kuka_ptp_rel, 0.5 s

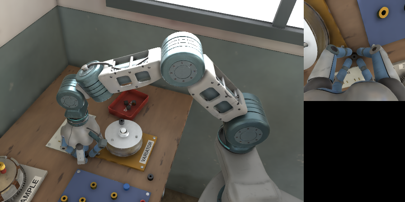R joints 54 -83 38 84 0 58 -8, 554 85 18, 0 0 -100, 80 60 0, 26, tips 0 -22 157, 22 0 157, 0 22 157, -23 0 157. Torso joints 486. Camera 130 449 764, 34 -64 -69, -86 -52 5

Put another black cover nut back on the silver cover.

PTP_REL {A1 0.06, A2 -0.05, A3 -0.06, A4 0.04, A5 -0.01, A6 0.00, A7 0.00}
GRIP(14.9)
SET_thumb({thumb_x 0.0, thumb_y 7.1, thumb_z 0.3})
SET_index({index_x -6.5, index_y 0.0, index_z -0.2})
SET_middle({middle_x 0.0, middle_y -6.4, middle_z -0.1})
SET_ring({ring_x 6.8, ring_y 0.0, ring_z -0.1})
